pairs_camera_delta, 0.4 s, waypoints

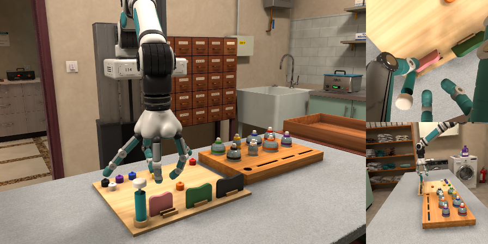R -54 115 690, 2 97 23, 59 18 -79, 47, tips 0 -32 147, 111 -36 131, 19 25 147, -19 25 147, -113 -37 129. Base. Camera 382, -1 -97 -23

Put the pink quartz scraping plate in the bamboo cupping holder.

position x=-3 y=+31 z=+2 rotation rx=-0.6 ry=+1.4 rz=+0.5 grip=+1 thumb thumb_x=+0 thumb_y=+0 thumb_z=+0 index index_x=+2 index_y=-1 index_z=-2 middle middle_x=+0 middle_y=+0 middle_z=+0 ring ring_x=+0 ring_y=+0 ring_z=+0 little little_x=+0 little_y=+0 little_z=+0 | base forward=+0 left=+0 turn_left=+0.0
